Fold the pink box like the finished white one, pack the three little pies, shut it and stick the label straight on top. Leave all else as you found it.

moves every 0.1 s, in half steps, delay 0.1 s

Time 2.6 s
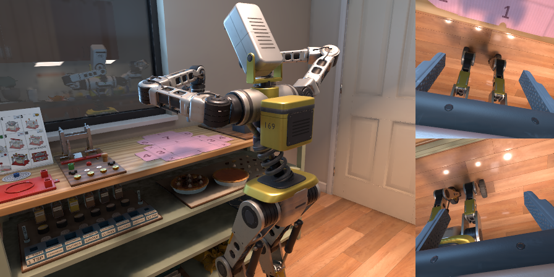C516 R570560609500600500580500560110e643506594 L488572580500600500580500560110e447532522

B544500500
B532500500
B515500500
hold
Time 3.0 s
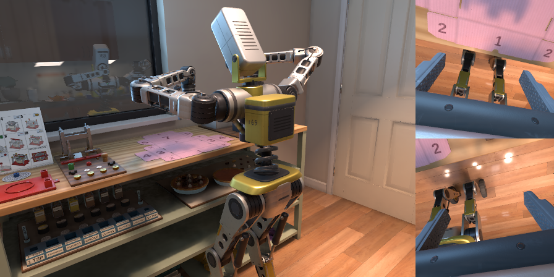C516 R559560623500600500580500560110e631506609 L477573594500600500580500560110e435532537

hold
hold
hold
hold
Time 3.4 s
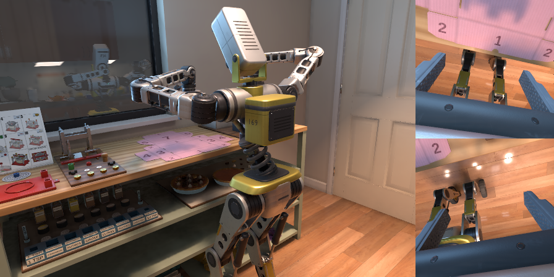C516 R560560622500600500580500560110e631506609 L478572593500600500580500560110e435532537

hold
hold
hold
R500502500492514506500 L497500497501488487500
R500504500482532513500 L495498494500474471500
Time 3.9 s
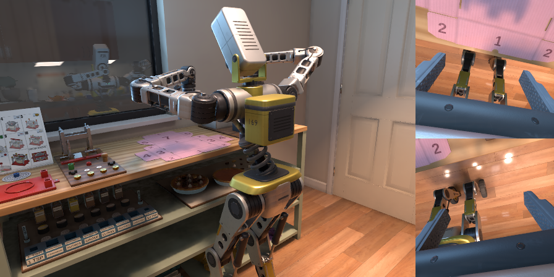C516 R560560622500600500580500560110e631506609 L478572594500600500580500560110e435532537

R496506502471548519500 L490498493501460453500
R492508501460560524500 L489494494501448443500
R482508499452568526500 L487492495499440435500
R471508500446568526500 L488490497497436434500
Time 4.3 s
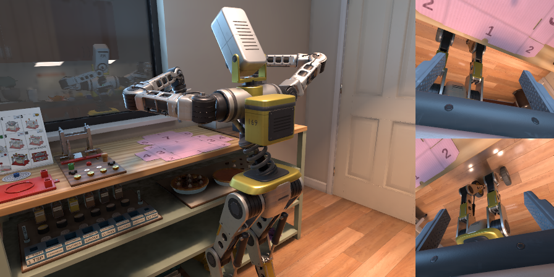C516 R559561623483597482594521528110e637515611 L476572592530595505557478579110e429539527

R459504501442566528500 L487490499494434433500
R448502501439564530500 L489492505489434432500
R436496504436562529500 L489496509487436431500e492538423
R428490510434560529500 L490498513483436433500
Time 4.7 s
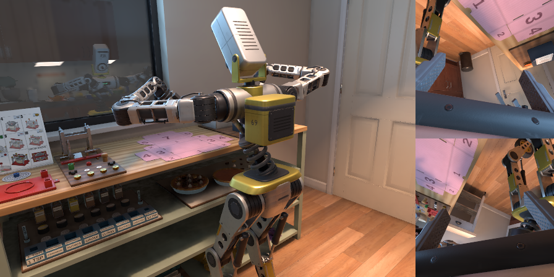C516 R551562623449577460586539467110e642533613 L473570592566570526497468595110e424550510

R426484516434558529500 L491498515481438432500
R426478520435556531500 L492500517478438431500
R429476527432556530500 L490500522476440432500
R435476531429554527500 L487500525473442431500
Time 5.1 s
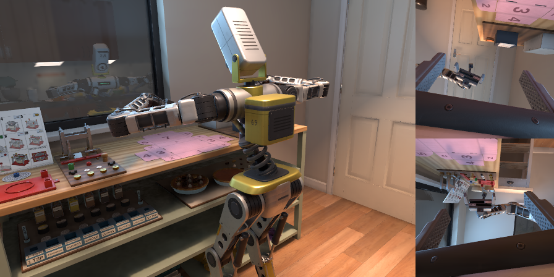C516 R535559626418541460552525418110e643546614 L471569595575539553443498582110e424557495

R444478532426550525500 L486500528471442430500
R452480530423548524500 L484500529471442430500
R460486529419542521500 L483500530469444431500
R466492526419534519500 L482502528469446431500
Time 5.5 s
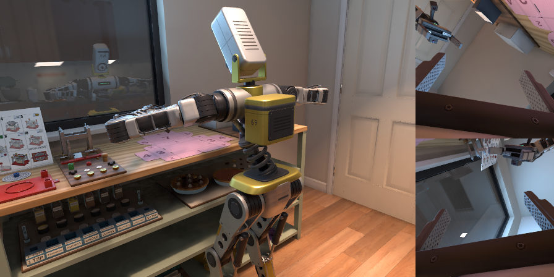C516 R523554633402506483515479403110e643555613 L469569601560516578426548547110e425560487

R467496519420526518500 L484504527470448437500
R471502513423518515500 L485504526469452441500e488436523
R466508511421512514500 L485508524467452440500e490432535
R456512509415510512500 L487524521457448438500
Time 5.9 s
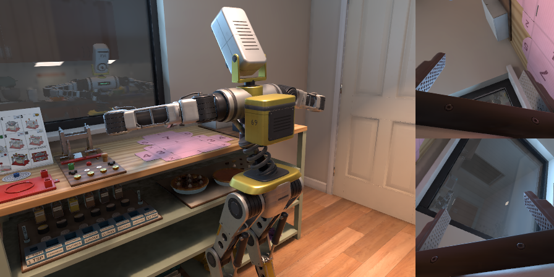C516 R516554637401490505504428431110e640565614 L465570607534513593449586507110e424552488

R442516506410504510500 L496530515452444441500
R430524505409500508500 L504542505443444447500
R412536509408500500500 L516550493438446453500
R394548512410500490500e396520555 L528554479431450459500
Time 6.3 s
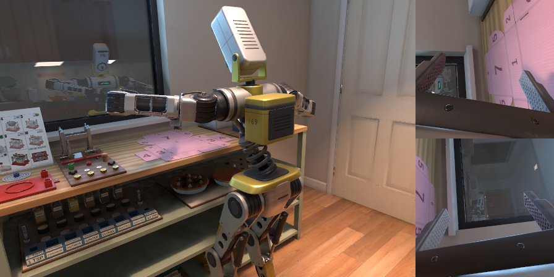C516 R503557639402489516509401490110e628572621 L464576610506538592497593462110e423536501

R384560521418504478500e383504557 L539556461425452465500
R383574528426510463500 L551554442420452472460
R392584533435514448500 L563550426417456480460
R405594534443514436500 L573546413415460486494e556462596
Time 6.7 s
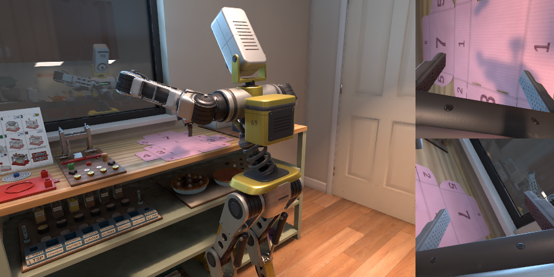C516 R479570643403516519496414551110e603573633 L472587602492581559539557427095e430521520

R430592520448508427500 L560556427434470490500e545490581
R455578498450500422480 L534582458464484494500e522526560
R477558469449488424500 L512588484486496498500
R492540438446476432500 L503568497
